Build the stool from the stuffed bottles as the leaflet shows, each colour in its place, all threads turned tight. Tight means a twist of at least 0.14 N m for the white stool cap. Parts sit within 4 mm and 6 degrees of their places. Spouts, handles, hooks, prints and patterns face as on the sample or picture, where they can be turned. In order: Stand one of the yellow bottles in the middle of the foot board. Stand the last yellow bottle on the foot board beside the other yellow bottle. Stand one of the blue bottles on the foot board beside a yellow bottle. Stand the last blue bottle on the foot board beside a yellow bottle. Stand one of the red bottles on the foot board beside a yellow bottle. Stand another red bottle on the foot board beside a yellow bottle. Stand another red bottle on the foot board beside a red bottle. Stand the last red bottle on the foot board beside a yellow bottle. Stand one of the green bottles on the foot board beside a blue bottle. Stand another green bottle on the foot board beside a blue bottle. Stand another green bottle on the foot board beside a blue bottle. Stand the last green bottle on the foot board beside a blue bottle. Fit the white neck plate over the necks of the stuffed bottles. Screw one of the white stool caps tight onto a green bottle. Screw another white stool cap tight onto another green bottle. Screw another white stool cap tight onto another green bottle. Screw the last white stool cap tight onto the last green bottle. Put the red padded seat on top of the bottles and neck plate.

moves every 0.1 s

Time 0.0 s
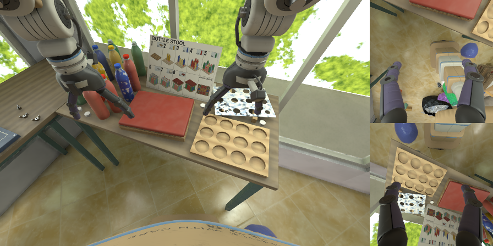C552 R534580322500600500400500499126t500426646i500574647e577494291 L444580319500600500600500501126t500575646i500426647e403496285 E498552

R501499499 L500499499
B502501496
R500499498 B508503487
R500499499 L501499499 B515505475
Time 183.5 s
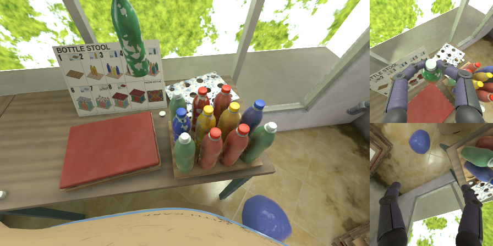C555 R610564294507599514410500543126t500426646i500574647e627494236 L466525358534564568589500455019t500518646i500482646e395488285 E507555

L553498493500513500500
L552498493500512499500
L551498494501512499500
L550498495501512500500
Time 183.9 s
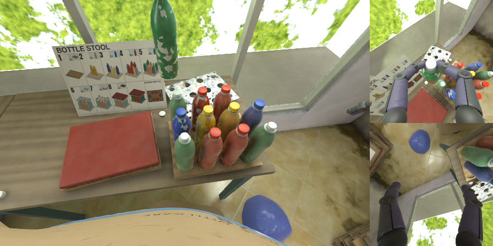C555 R610564294507599514410500543126t500426646i500574647e627494236 L490525355546565561579501439019t500518646i500482646e408485290 E507555

L550498494500512500500
L551498494500512499500
L550498494500512499500
L551498494501512499500
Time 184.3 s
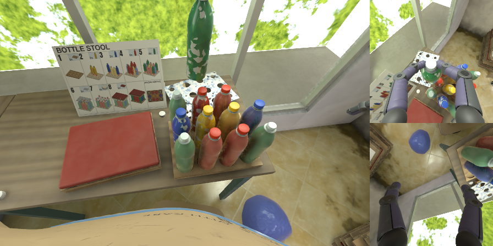C555 R610564294507599514410500543126t500426646i500574647e627494236 L513525353556565551567500426019t500518646i500482646e423486295 E507555

L551498494501512499500
L551499494500512499500
L550499495500512499500
L548501495501512499500
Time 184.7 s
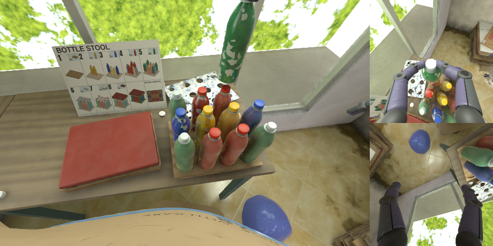C555 R610564294507599514410500543126t500426646i500574647e627494236 L537526350565565540552500415019t500518646i500482646e442488296 E507555

L541506495501512499500
L533514496501510500500
L523526497500506500500
L514534497500502499500
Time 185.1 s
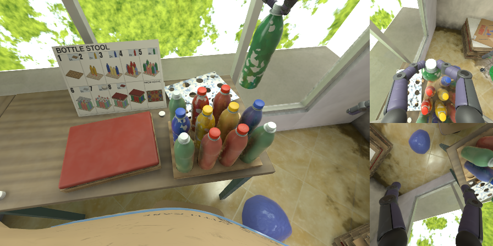C555 R610564294507599514410500543126t500426646i500574647e626494236 L553533348569565530540500408019t500518646i500482646e455495297 E507555

L506543498
L500549499
L498551499
L498551498
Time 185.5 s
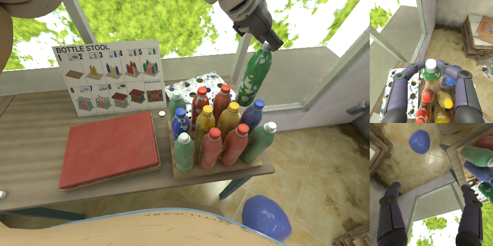C555 R610564294507599514409500543126t500426646i500574647e627494236 L555554348570565530539500408019t500518646i500482646e454505303 E507555

L498551498
L498548498
L497541499
L498531499
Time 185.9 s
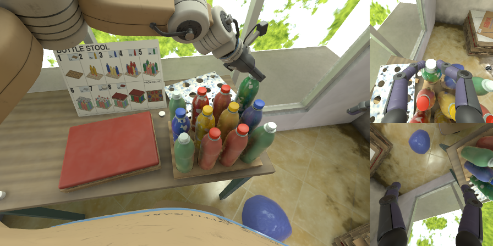C555 R610564294506599514410500543126t500426646i500574647e627494236 L555576348570565530539500408019t500518646i500482646e454517308 E507555

L498521498
L498512498
L498503499
hold
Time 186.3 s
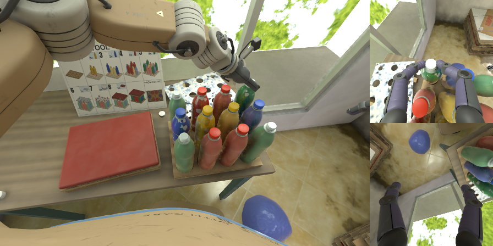C555 R610564294506599514410500543126t500426646i500574647e627494236 L555583348570565530539500408019t500518646i500482646e454521309 E507555

hold
hold
hold
L498498498
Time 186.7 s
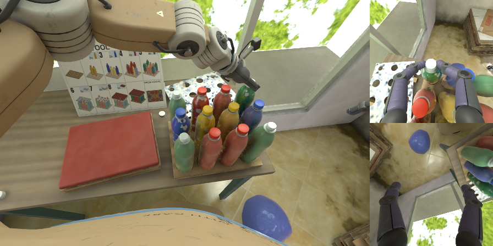C555 R610564294506599514410500543126t500426646i500574647e627494236 L555583348570565530539500408019t500518646i500482646e454521309 E507555

L496499498
hold
hold
hold
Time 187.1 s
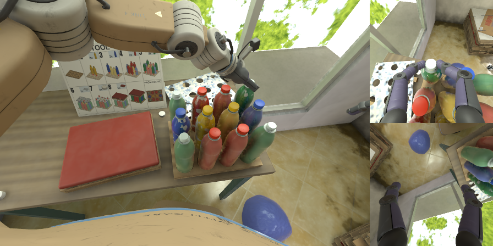C555 R610564294506599514410500543126t500426646i500574647e627494236 L554583348570565530539500408019t500518646i500482646e454521309 E507555

L499501499
L500504499
L500506498
L499507498
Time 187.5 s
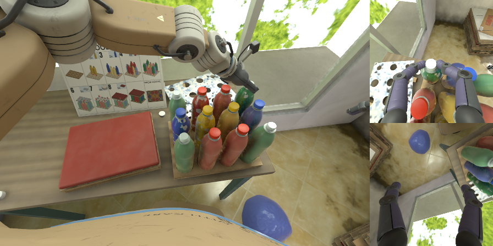C555 R610564294506599514410500543126t500426646i500574647e627494236 L555586348570565530539500408019t500518646i500482646e454522309 E507555

L498506499
L498505499
hold
hold
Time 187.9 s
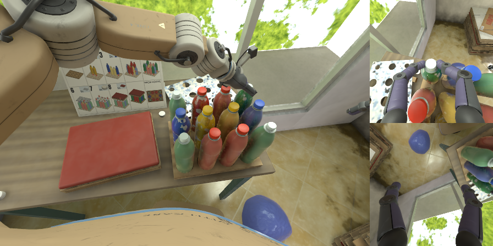C555 R610564294507599514410500543126t500426646i500574647e627494236 L555588348570565530539500408019t500518646i500482646e455524309 E507555

L498500498t500493497i500510497
Lt500497499i500503499
Lt500501500i500499500
L499499499t500503500i500497500
Lt500505500i500496500
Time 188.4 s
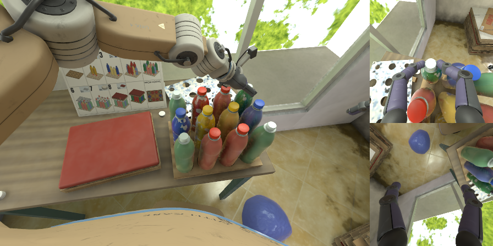C555 R610564294506599514410500543126t500426646i500574647e627494236 L555588348570565530539500408023t500519646i500480647e455524309 E507555

Lt500508500i500493500
Lt500506500i500493500
Lt500503500i500497500
hold
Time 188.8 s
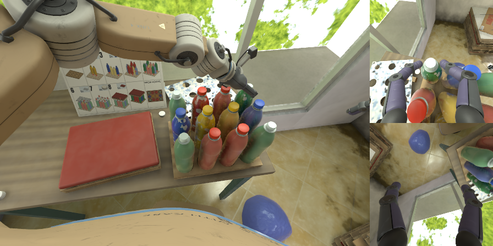C555 R610564294506599514410500543126t500426646i500574647e627494236 L555589348570565530539500408036t500526646i500473647e455524309 E507555

L497493498i500501500
L496487498
L495479497i500501500
L494473497
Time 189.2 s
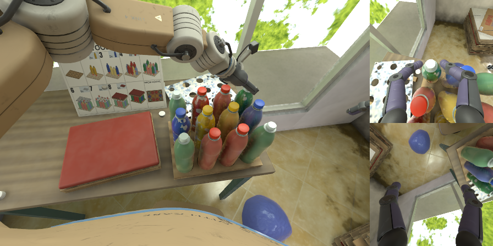C555 R610564294506599514410500543126t500426646i500574647e627494236 L554583348570564530539500408036t500526646i500474647e453521309 E507555

L496476498
L498483498
L499491499
hold
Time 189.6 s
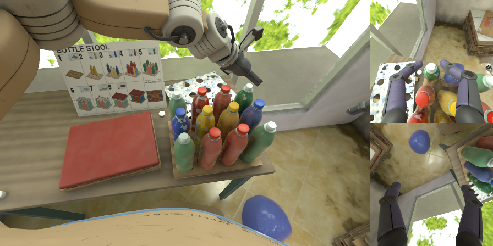C555 R610564294506599514410500543126t500426646i500574647e627494236 L553576347570565530539500408035t500526646i500474647e452516308 E507555

hold
hold
B501500504
B503499516
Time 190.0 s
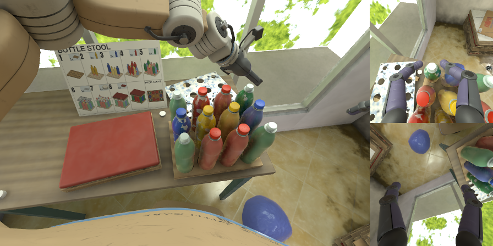C555 R610564294506599514410500543126t500426646i500574647e627494235 L553576348570565530539500408035t500526646i500474647e452516309 E507555

B506497532
B508496547
B510495559
B512495565
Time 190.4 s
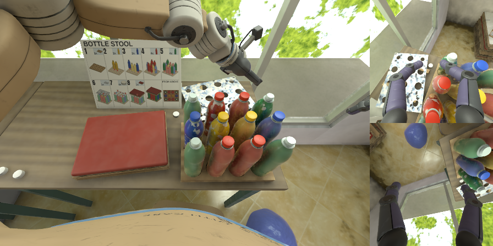C555 R610564294506599514410500543126t500426646i500574647e626494232 L553576348570565530539500408035t500526646i500474647e453516309 E507555

B513495566
B511496561
B509496551
B507497539
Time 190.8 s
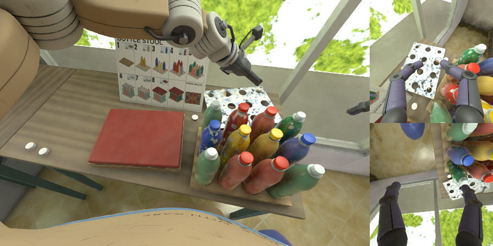C555 R610564294507599513410500543126t500426646i500574647e627494233 L553576347570565530539500408035t500526646i500474647e453516308 E507555

L499498497 B504498522
hold
hold
hold
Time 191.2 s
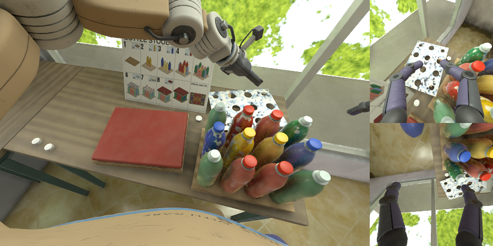C555 R610564294506599514410500543126t500426646i500574647e627494236 L553576347570565530539500408035t500526646i500474647e452516308 E507555

hold
hold
R497499505500495499500t500510500i500490500 L494498497495496499500t500511500i500489500
R494499512500487498500t500512500i500488500 L488498494489492499500t500523500i500477500
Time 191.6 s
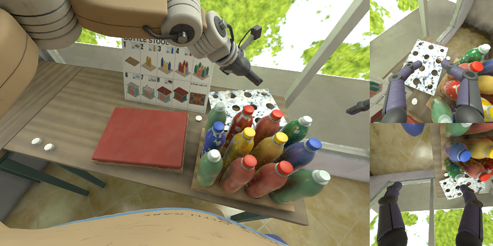C555 R609564296507599514407501537119t500432647i500568647e626494237 L551576347569566529543495410046t500533646i500469647e451516309 E507555

R489498524500476497500t500511500i500489500 L479499491481485499500t500522500i500477500
R485498536500467496500t500508499i500490499 L472499489474479499500
R483498545500459494500t500506500i500489500e476490534 L468499488471475499500
R482499548501456494500t500505500i500489500e472491535 L468499487471473499500
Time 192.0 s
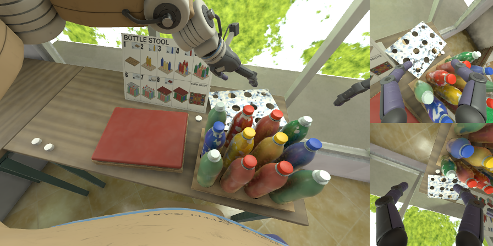C555 R603564313505599516401508485095t500443646i500554647e619490248 L540576342562575524568464436083t500550646i500450647e444515310 E507555

R481499549502454493500t500506500i500488500e472496536 L468499486471471500500
R480498549502453492500t500507500i500489500e472502538 L468499485471470502500
R478498547502454492500t500508500i500490500e471507538 L468499485473470503500
R476500544502455492500t500508500i500495500e470511536 L469499486474470503500
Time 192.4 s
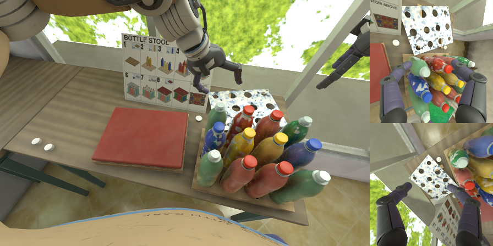C555 R595564335503598520436518425073t500451646i500541647e606490264 L526577336551585516586450492084t500551646i500450647e438514311 E507555

R475509537502455491500t500508500i500497500e475516532 L468499486475469503500
R476520530503455491500t500508500e484521528 L468500486477468505500
R479532524503454490500t500502500i500488499e492526524 L468500485477466506500e494495499
R483540520503454489500t500503500i500499500e496530522 L469499485478465507500e493490496
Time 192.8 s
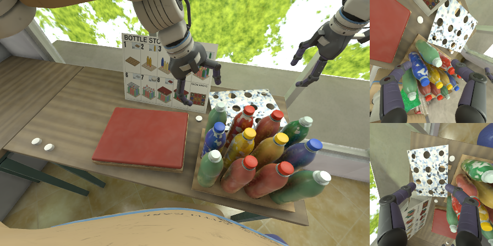C555 R586575348502597524501524403060t500458646i500535647e599498277 L512577330539592507578463550084t500551646i500450647e433513311 E507555

R485545517503454489500e497532520 L468499486480465507500e493485495
R486548516503454489500e496532518 L468500486481465508500e493483494
R486547515504456489500e494532517 L469500486483466509500e495483493
R486548514504456488500e492535516 L471499487485468509500e496485493
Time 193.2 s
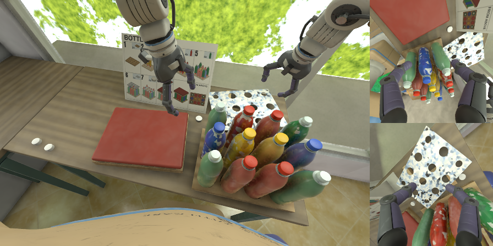C555 R580597356500596528567521428062t500460646i500538647e597511285 L498578325526597499542490590084t500551646i500450647e429506308 E507555

R487548514504455487500e488537516 L478499490489475507500e498488494
R487547515504456487500e485538514 L486499493493484505500e500494497
R488544514504459488500e484538512 L493499496497492503500
R490539512503464489500e482537510 L498499498499498501500
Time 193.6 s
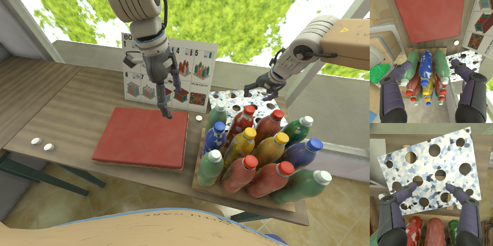C555 R574617363499595532598507484062t500460646i500539647e591526291 L493577323520598496523500597084t500551646i500450647e428502306 E507555

R492529508503473491500e484527506
R495517504503483495500e491516503
R498507500502492498500
R500500499501498499500
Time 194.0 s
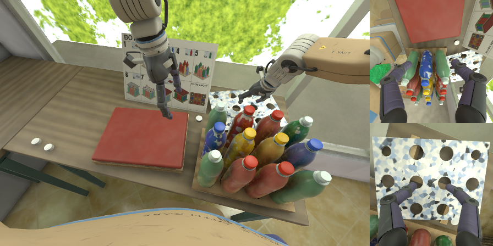C555 R572624365498594534600500506062t500460646i500539647e587534292 L493578323520598495523500597084t500551646i500450647e428503306 E507555

hold
hold
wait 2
R499498498
R498498497 L499500498
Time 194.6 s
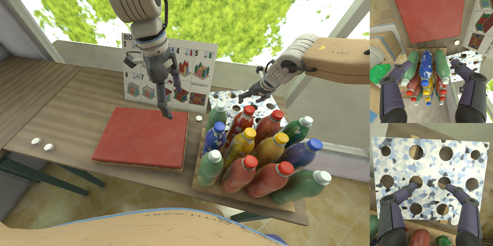C555 R572624365498594534600500506062t500460646i500539647e587534292 L493578323520598495523500597084t500551646i500450647e428503306 E507555

hold
hold
hold
R500502499
R499508500
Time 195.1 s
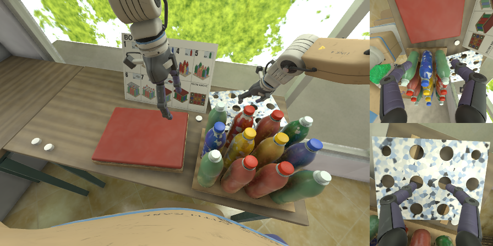C555 R572625365498594534600500506062t500460646i500539647e587534292 L493578323520598495523500597084t500551646i500450647e428503307 E507555

R498514501
R499518502
R499517500
R499513499t500505500i500495500
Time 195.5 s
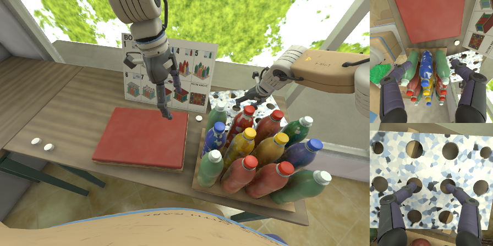C555 R572632366498594534600500506062t500460646i500539647e583541293 L493578323520598495523500597084t500551646i500450647e428503306 E507555

R500509498
R500507498t500505500i500495500
R500504498t500505500i500495500
Rt500505500i500495500
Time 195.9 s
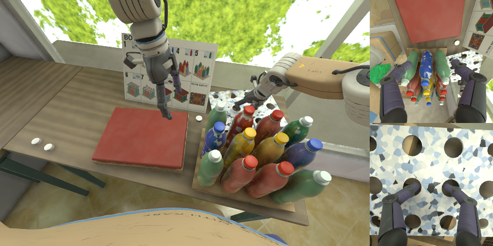C555 R572636367498594534600500506050t500467646i500533647e582544293 L493578323520598495523500597084t500551646i500450647e428503307 E507555

Rt500505500i500495500
Rt500506500i500494500
Rt500506500i500494500
Rt500501499i500498499
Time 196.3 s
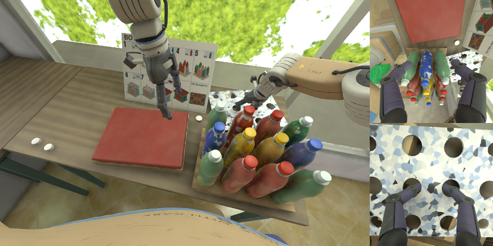C555 R572636367498594534600500506039t500472646i500528646e582544293 L493578323520598495523500597084t500551646i500450647e428503307 E507555

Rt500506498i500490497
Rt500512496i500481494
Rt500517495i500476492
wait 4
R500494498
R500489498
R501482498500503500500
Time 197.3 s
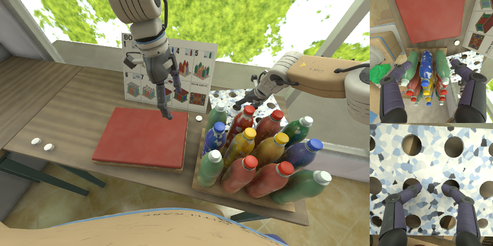C555 R572635367498594534600500506037t500473646i500527646e582542293 L493578323520598495523500597084t500551646i500450647e428503306 E507555

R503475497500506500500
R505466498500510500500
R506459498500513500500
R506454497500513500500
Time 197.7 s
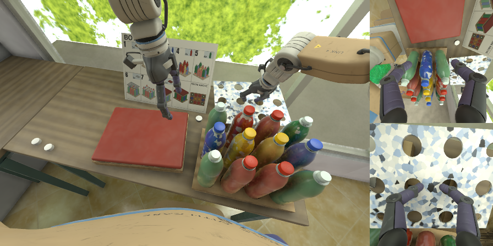C555 R574621367503594534600500492016t500483643i500515643e585533293 L493578323520598495523500597084t500551646i500450647e428503306 E507555

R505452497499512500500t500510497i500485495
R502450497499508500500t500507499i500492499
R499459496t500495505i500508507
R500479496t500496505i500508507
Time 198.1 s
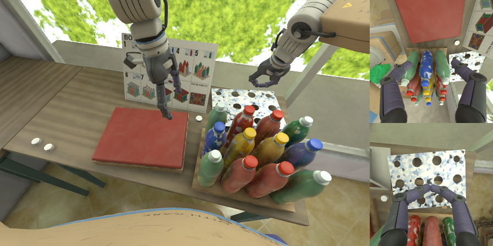C555 R575601366507594534598500480000t500490643i500505642e585521291 L493578323520598495523500597084t500551646i500450647e428503307 E507555

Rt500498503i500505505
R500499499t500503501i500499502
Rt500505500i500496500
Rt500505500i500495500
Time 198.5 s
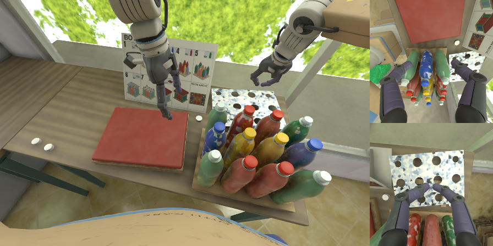C555 R575600366507594533598500480003t500489646i500509647e585520291 L493578323520598495523500597084t500551646i500450647e428503306 E507555

Rt500501500i500501500
R500500498t500484500i500516500
R499502498t500473500i500528500
R499507498500499500500t500474500i500527500
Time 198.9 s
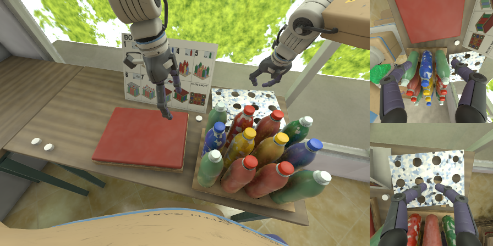C555 R575601366507594533598500480027t500477646i500520647e585521291 L493578323520598495523500597084t500551646i500450647e428503307 E507555

R499512499500498500500
R498517499501498500500
R497523499501497500500
R498526499500496500500
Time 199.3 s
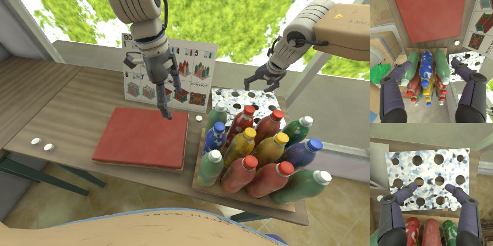C555 R574609367506594534599500483060t500461646i500538647e585526292 L493578323520598495523500597084t500551646i500450647e428503307 E507555

R498529499500496500500
R497529499501496500500
R497526499501497500500
R498522499500497500500
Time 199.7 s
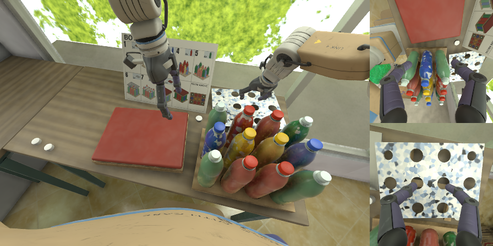C555 R573623367504594534599500489060t500461646i500538647e583534293 L493578323520598495523500597084t500551646i500450647e428503307 E507555

R498517499
R498512498501498500500
R499506498
R500502498
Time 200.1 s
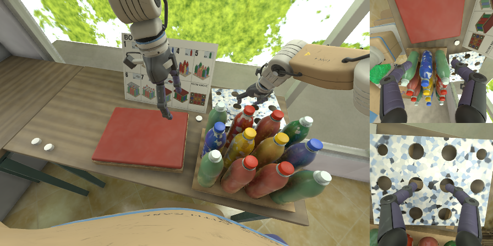C555 R573629367503594534600500492060t500461646i500538647e582539293 L493578323520598495523500597084t500551646i500450647e428503307 E507555

hold
hold
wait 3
R501498497
hold
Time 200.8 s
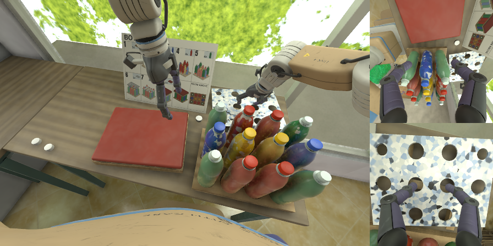C555 R573629367503594534600500492060t500461646i500538647e582539293 L493578323520598495523500597084t500551646i500450647e428503307 E507555

hold
R499503498
R499507498
R500510498
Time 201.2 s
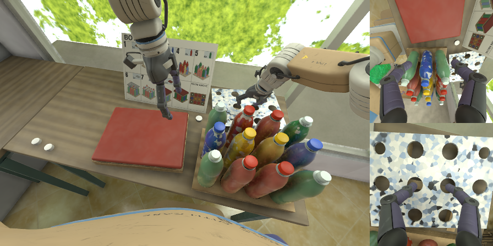C555 R573631367503594534600500492060t500461646i500538647e581541293 L493578323520598495523500597084t500551646i500450647e428503307 E507555

R500512498t500505500i500495500
R499511498500500500500
R499508498t500505500i500495500
R500503498t500505500i500495500
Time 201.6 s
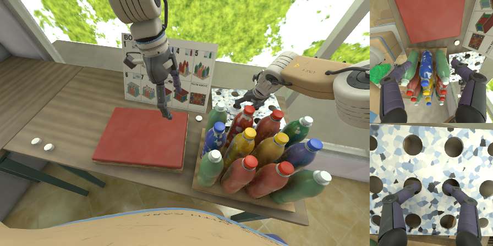C555 R573636368503594534600500492051t500466646i500534647e578545293 L493578323520598495523500597084t500551646i500450647e428503307 E507555

Rt500505500i500495500
Rt500506500i500495500
Rt500506500i500495500
Rt500506500i500495500
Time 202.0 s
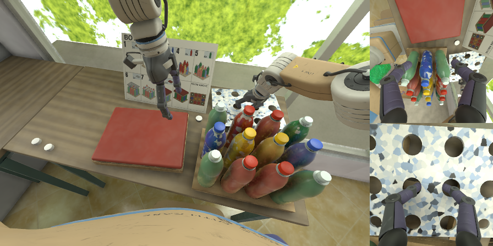C555 R573637368503594534600500492040t500472647i500529647e578546293 L493578323520598495523500597084t500551646i500450647e428503307 E507555

Rt500504499i500494499
Rt500510496i500484495
Rt500517494i500474491
Rt500518493i500473490
Rt500518494
hold
Ri500473490
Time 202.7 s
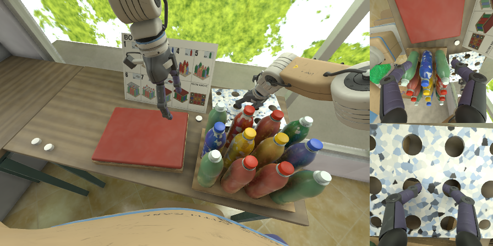C555 R573637368503594534600500492037t500474646i500528646e578546293 L493578323520598495523500597084t500551646i500450647e428503306 E507555

hold
R500495497
R500492497t500506499i500496501
R500488497t500502501i500506505
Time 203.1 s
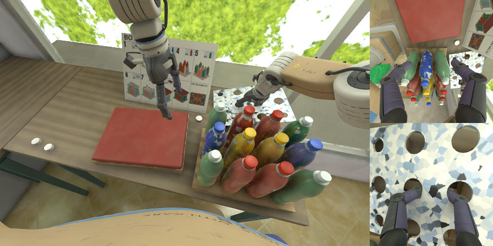C555 R573636367503594534600500492004t500487642i500508640e579545293 L493578323520598495523500597084t500551646i500450647e428503306 E507555

R501485497500501500500i500505504
R502483497500502500500t500504500i500499501
R502483497500503500500t500502499
R502486497t500503499i500493498
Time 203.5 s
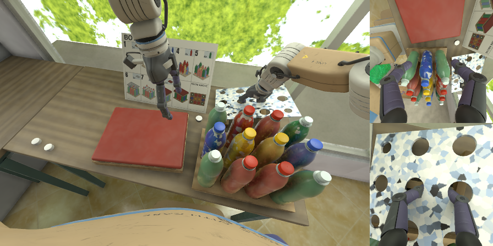C555 R573630367503594534599500490009t500488644i500513644e581540293 L493578323520598495523500597084t500551646i500450647e428503306 E507555

R502491497500501500500t500505498i500491497
R501494497t500507497i500490496
Rt500509496i500489495
Rt500511495i500489495
